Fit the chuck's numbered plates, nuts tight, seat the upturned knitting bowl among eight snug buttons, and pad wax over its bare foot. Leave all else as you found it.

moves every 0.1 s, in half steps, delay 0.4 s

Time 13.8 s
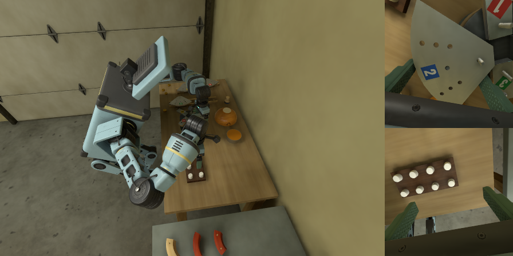C548 R503690377500600500515500401110e458664321 L511716462498600501458499591105e477670531

hold
hold
hold
hold
hold
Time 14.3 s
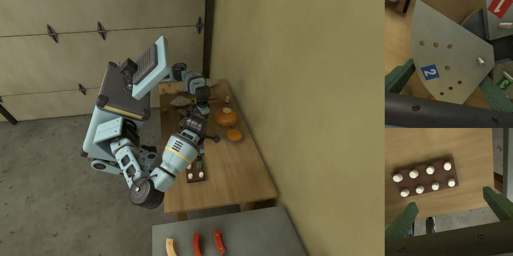C548 R503690377500600500515500401110e458664321 L511716462499600500458499591110e477670531

L502476502
L502454510
L504450539500496500500
L509464576500492500500
L513480599498490500500e476492579
L512494607500490500500e472496581
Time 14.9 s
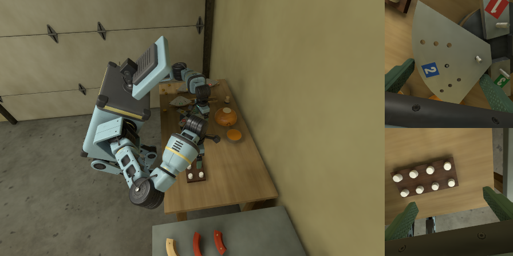C548 R503690377500600500515500401110e458664321 L511713462498600500458499591110e477669531

L512500609500490500500e470504576
L514502607500492500500e467506572
L514502609502490500500e464502567
L514502609502490500500
